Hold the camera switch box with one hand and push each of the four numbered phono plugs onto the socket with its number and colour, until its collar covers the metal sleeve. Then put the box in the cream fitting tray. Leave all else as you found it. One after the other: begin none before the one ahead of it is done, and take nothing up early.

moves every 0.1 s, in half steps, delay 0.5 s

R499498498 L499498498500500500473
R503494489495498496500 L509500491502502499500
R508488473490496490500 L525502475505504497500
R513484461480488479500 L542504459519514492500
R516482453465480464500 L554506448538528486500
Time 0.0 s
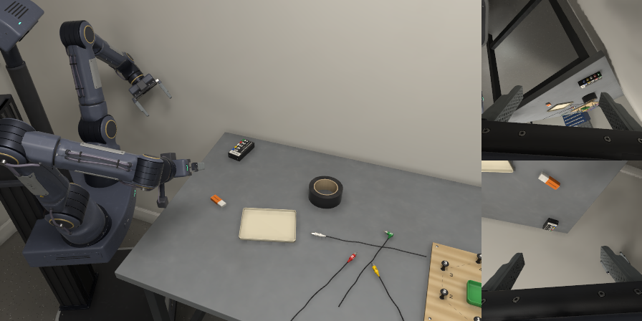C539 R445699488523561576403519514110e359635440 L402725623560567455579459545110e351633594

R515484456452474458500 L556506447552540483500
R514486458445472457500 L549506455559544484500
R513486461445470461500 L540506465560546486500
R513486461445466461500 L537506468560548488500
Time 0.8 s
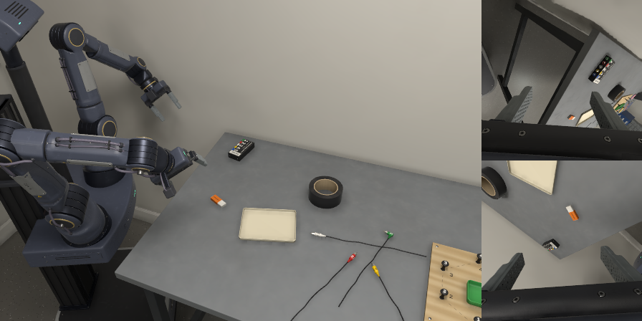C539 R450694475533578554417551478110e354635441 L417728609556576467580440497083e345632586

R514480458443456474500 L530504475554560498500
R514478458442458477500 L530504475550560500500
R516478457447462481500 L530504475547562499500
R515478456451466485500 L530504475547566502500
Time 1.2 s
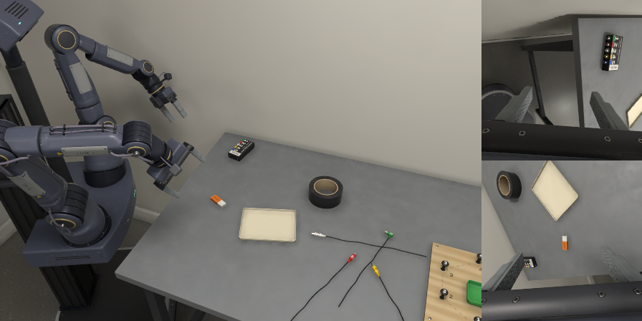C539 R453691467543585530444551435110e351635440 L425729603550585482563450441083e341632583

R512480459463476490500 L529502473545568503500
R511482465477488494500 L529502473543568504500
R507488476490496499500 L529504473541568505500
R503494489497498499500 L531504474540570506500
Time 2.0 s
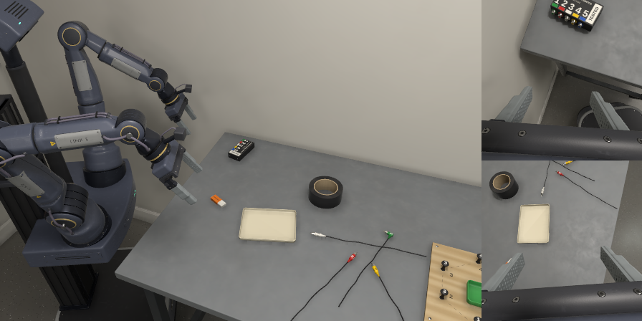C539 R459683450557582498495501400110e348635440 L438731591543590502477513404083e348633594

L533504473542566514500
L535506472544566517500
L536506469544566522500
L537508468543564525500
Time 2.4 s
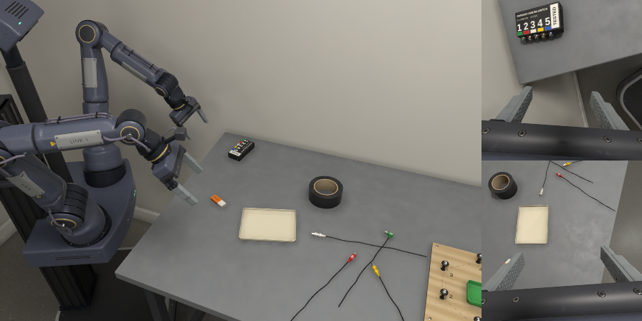C539 R460682449557582498496500400110e349635440 L446732586539592509430535437083e359638606

L543508466541562526500
L547510461539560526500e601550473
L554516457534552525500
L557522458525540521500
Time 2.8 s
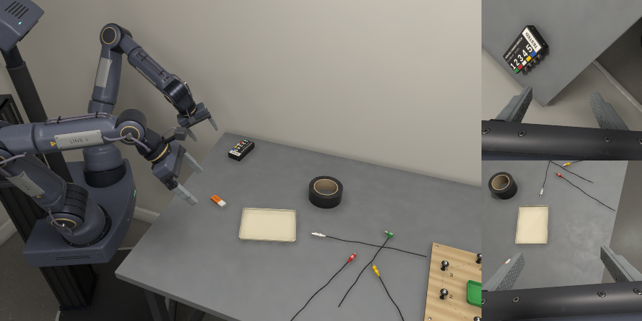C539 R460682449557582498496500400110e349635440 L453734580534592520407536491083e376646614

L547524470516526512500
R496498502 L533526485507514505500
L517520498
hold
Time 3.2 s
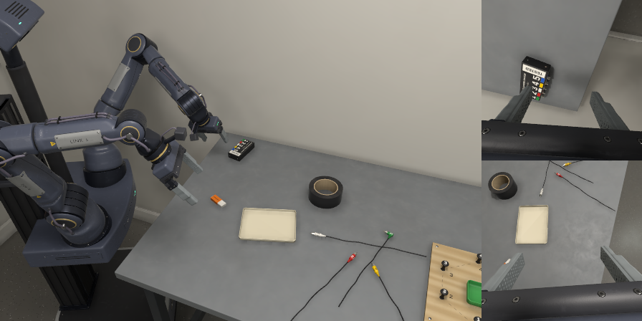C539 R460682449557582498496500400110e348635440 L464736572528590533410512543083e398656611

hold
hold
hold
hold
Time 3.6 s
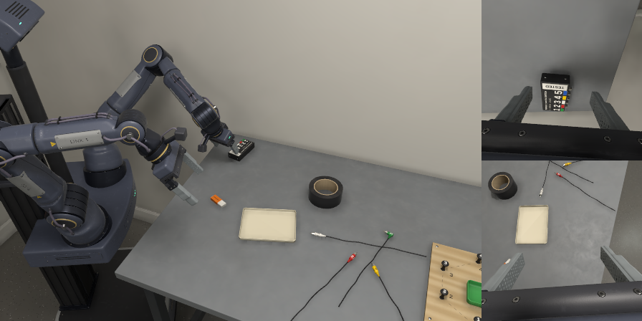C539 R460682449557582498496500400110e348635440 L473742566526589538418499557083e412664604

L498498501
hold
R496498502
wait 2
R497498499 L505506504500500500496
L511518508
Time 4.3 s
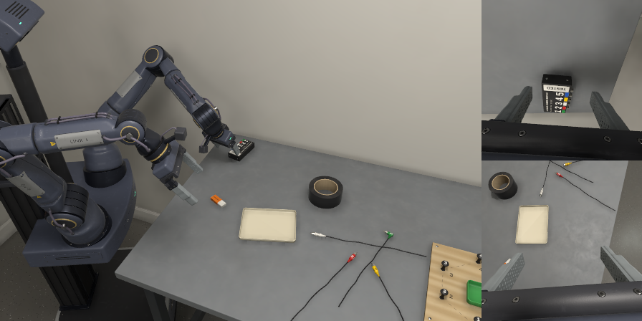C539 R460682449557582498496500400110e348635440 L473742566526589537418500557083e413665604

L517534514
L520542516
L518540517e516530509
L514534513
L507524510
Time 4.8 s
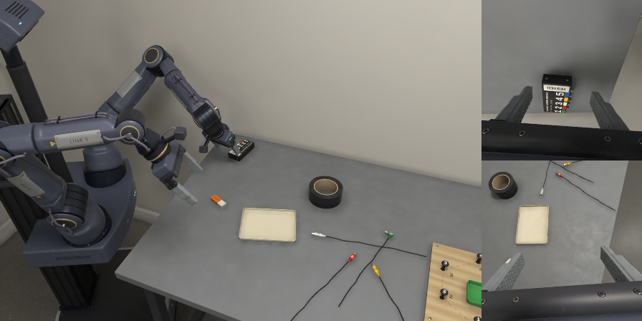C539 R460682449557582498496500400110e348635440 L474742566526589537418500557083e413666604

L504516507499500498500
hold
L499502503
hold
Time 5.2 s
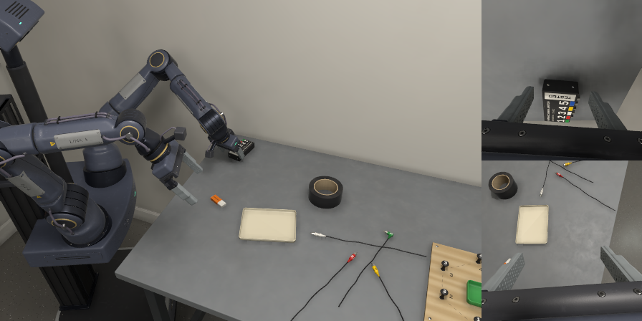C539 R460682449557582498496500400110e348635440 L478751570526589537418500557079e417671605

L498498501500500500460
L499498498500500500460
L499498498500500500460
L498498501500500500460
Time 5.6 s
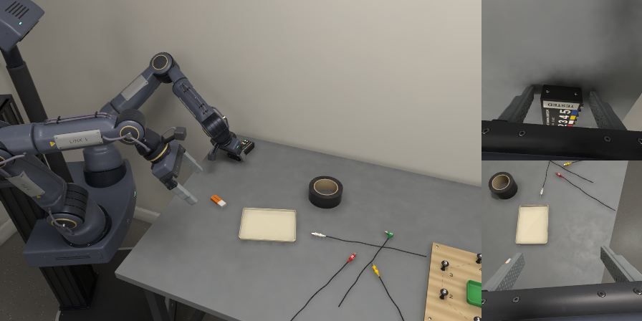C539 R460682449557582498496500400110e348635440 L480755571526589537418500557079e418673605

L498498501500500500460
R498498501 L498498501500500500490
L498498501500500500490
L498498501500500500490
hold
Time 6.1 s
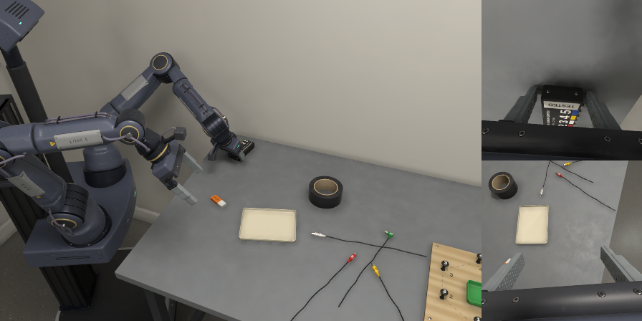C539 R460682449557582498496500400110e348635440 L480755571526589537418500557062e418673605

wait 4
R498496501 L498496501
R498486501e503486501 L498486501e501490502
R498472501e503472501 L498472501e503474501
R497460499e502460499 L499458498e502462499
R497450499e502458499 L499448498e499454498
R497446499e503456501 L497444499e497452499
R496452500e503458501 L498450501e497454499
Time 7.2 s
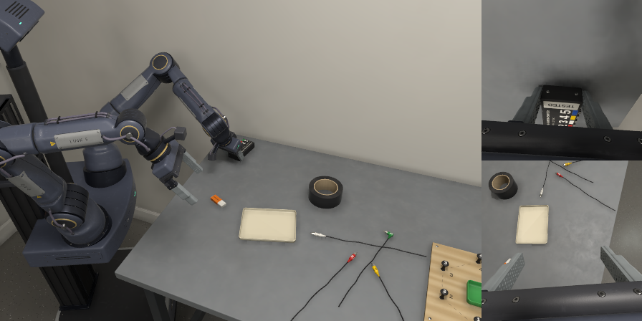C539 R460682449557582498496500400110e348635440 L480755572526589537418500557055e418673605

R498454501e503458501 L498454501e499456498
R498458501e504460500 L498458501e500460500
R498460501e504460498 L498458501e500460500
R497458499e502458499 L498456501e500460500
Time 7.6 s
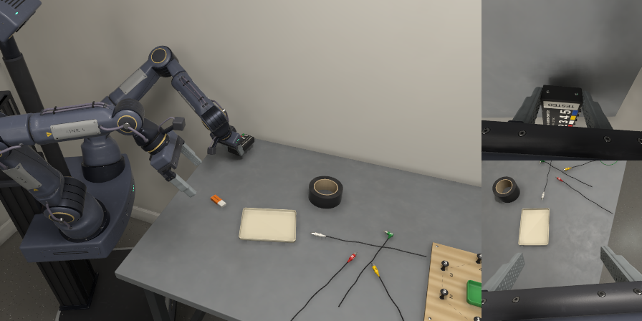C539 R460674449557582498496500400110e348628440 L480747571526589537418500557055e418665605

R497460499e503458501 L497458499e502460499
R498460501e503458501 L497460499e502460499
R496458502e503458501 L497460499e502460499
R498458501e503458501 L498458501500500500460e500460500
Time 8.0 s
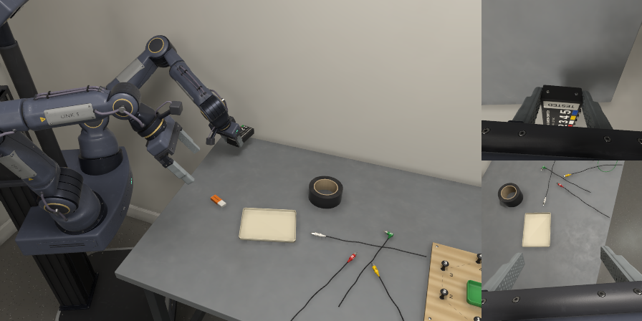C539 R460665449557582498496500400110e348619440 L480738571526589537418500557055e417656605

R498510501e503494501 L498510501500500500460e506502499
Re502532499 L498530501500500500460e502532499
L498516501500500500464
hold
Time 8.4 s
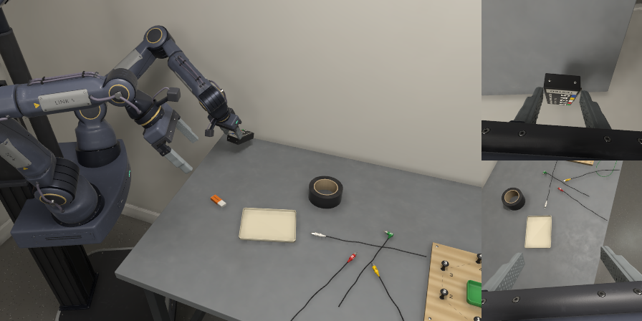C539 R460655449557582498496500400110e348610440 L480728571526589537418500557045e417647605

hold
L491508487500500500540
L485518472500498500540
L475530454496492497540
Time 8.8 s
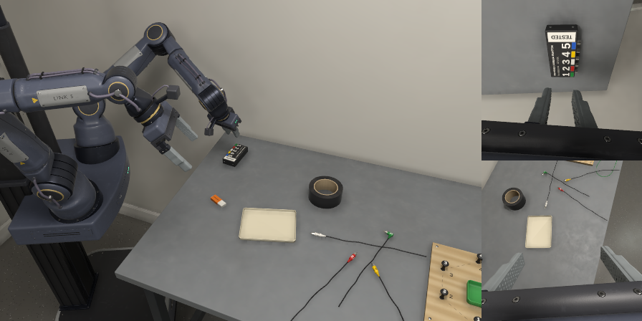C539 R460655449557582498496500400110e348608440 L480728572526589537418500557022e418646605

L467542443495488498540
L468546445498488501540
L474542457504490503540e534534461
L484538475505492502540
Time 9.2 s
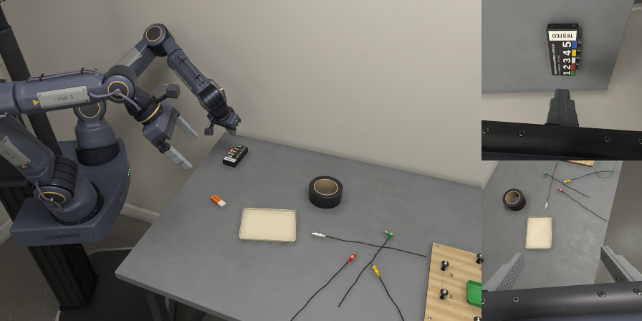C539 R460654449557582498496500400110e348609440 L479728571526589537418500557000e418646605

L493528492503496501536
L497516499
hold
hold
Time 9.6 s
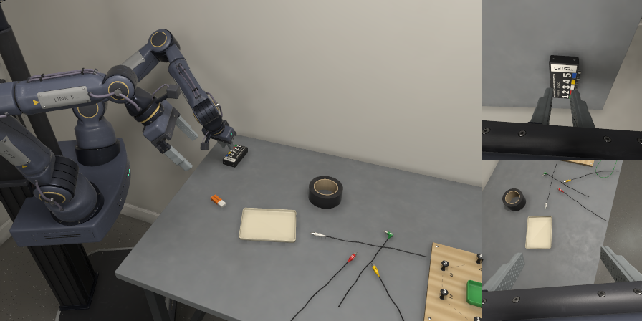C539 R460654449557582498496500400110e348609440 L474736560524590537414502551032e423650598

hold
L501508506499500498497
L503518510
L506532515
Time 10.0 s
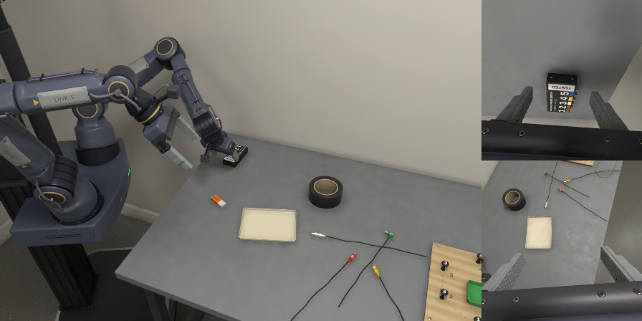C539 R460655449557582498496500400110e348609440 L472743556522589540412500548082e427654594

L508538519
L508536519
L507532517
L506522511
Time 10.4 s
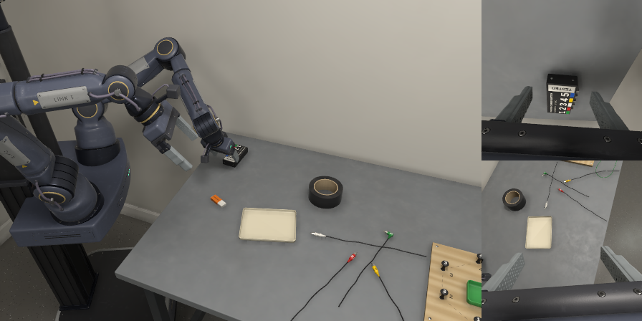C539 R460654449557582498496500400110e348609440 L472744557522589540412500548082e427655594

L502514508
L500506504
hold
hold
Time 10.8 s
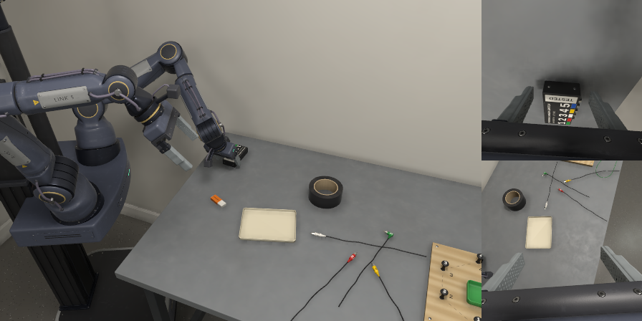C539 R460654449557582498496500400110e348609440 L474751560522589540412500548079e428659595

L498498501500500500460
L498498501500500500460
L498498501500500500460
hold
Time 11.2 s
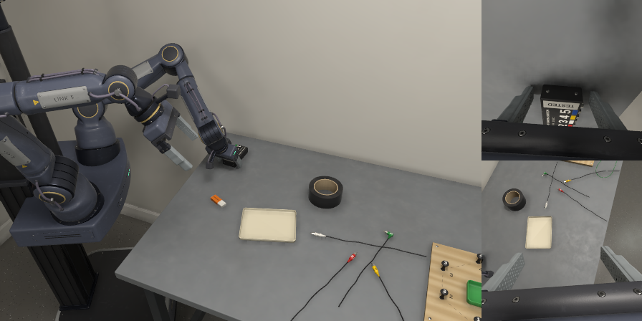C539 R460654449557582498496500400110e348609440 L475755562522589540412500548079e429661596

L499498498500500500460
L499500498500500500460
L498500501499500498490
L498500501499500498490
L498500501500500500490
Le501508506
hold
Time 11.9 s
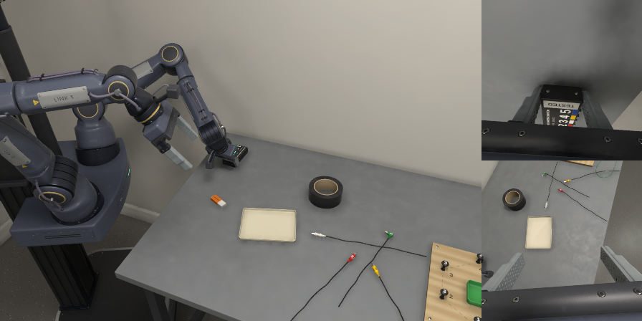C539 R460654449557582498496500400110e348609440 L475755562522589540412500548055e429661596

hold
hold
hold
hold
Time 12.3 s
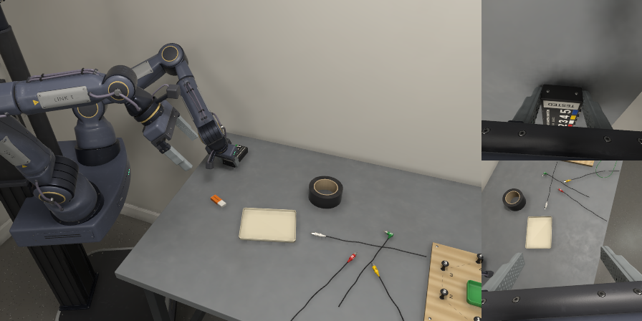C539 R460654449557582498496500400110e348609440 L475755562522589540412501548055e429661596

L500480500
L504458498497500499500
L521432489494502497500
L538418482492502498500
L546424480500500500500e498484480
L546438480507498501500e511498462
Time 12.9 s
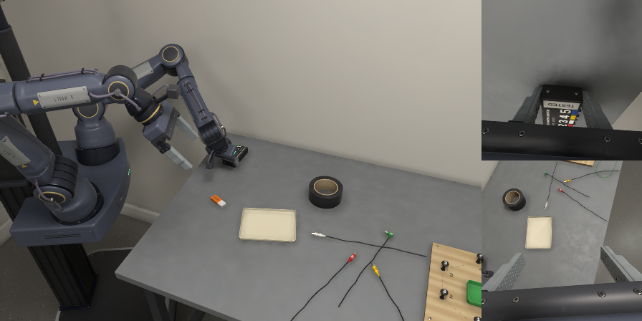C539 R460654449557582498496500400110e348609440 L475755562522589540412501548055e429662597

L538458482507498501500
L527472487504500500500
L513486495
hold
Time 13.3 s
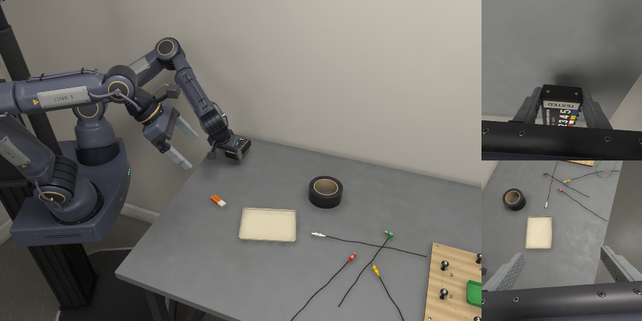C539 R460654449557582498496500400110e348609440 L479743560523590536413503549055e426655597

hold
hold
R498488501e503490501 L498488501e501492502
R498472501e503472501 L498472501e501476502
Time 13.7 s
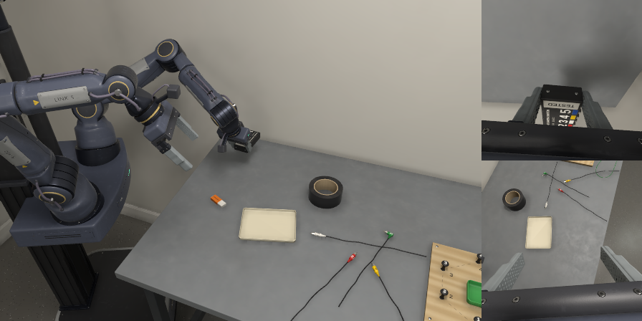C539 R460655449557582498496500400110e348609440 L488733556522589539412500548055e428655590

R497460499e502460499 L498458501e500462500
R496462500e502460499 L498460501e500460500
R496472502e503470501 L498470501e502472499
hold
R498496501
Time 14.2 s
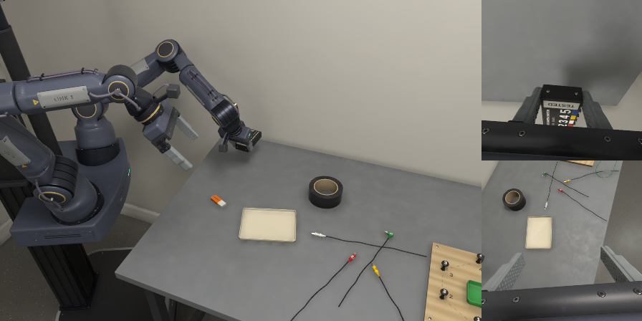C539 R460654449557582498496500400110e348609440 L489732556522589540412501548055e428654590

hold
hold
hold
B499499500
